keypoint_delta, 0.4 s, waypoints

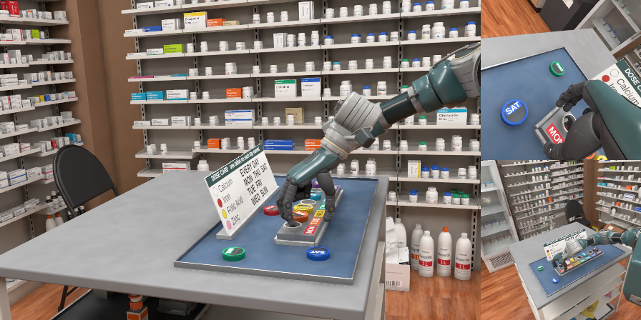R 120 317 924, 0 100 2, -100 1 -8, 57, tips 15 10 124, 23 82 125, 6 83 125, -10 41 64, -22 39 58. Base. Camera 379, -1 21 98, 100 5 0

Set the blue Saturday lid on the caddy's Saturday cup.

R508518437501501500501500500t500500500i500500500m500500500r500499502l500500501 B500500500
